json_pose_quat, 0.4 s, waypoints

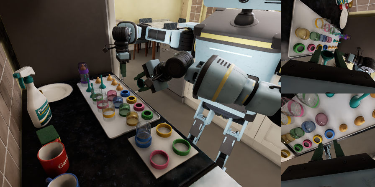R 357 -442 144, 4 6 -100, -43 -90 -8, 34. L 463 -207 205, 6 -79 -61, -11 -61 78, 41. Base. Camera 881 214 516, -61 -60 -52, -71 71 1
{"right": {"position": [0.357, -0.442, 0.144], "rotation": [0.036, -0.974, 0.223, -0.015], "gripper": 0.034}, "left": {"position": [0.463, -0.207, 0.205], "rotation": [0.440, 0.896, -0.034, 0.053], "gripper": 0.041}, "base": [0.000, 0.000, 0.000]}

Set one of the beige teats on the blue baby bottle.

{"right": {"position": [0.338, -0.500, 0.090], "rotation": [0.002, -0.959, 0.285, -0.001]}, "left": {"position": [0.462, -0.207, 0.205], "rotation": [0.382, 0.809, -0.386, 0.225], "gripper": 0.038}}
